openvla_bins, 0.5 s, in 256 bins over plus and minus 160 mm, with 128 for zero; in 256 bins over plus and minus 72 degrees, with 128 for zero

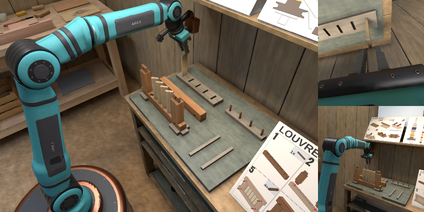R 124 -269 1090, 37 52 77, -54 -55 63, 24. Base. Camera 771, -9 -71 -70

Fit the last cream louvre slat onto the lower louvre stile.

130 146 146 128 128 128 55 128 128 128
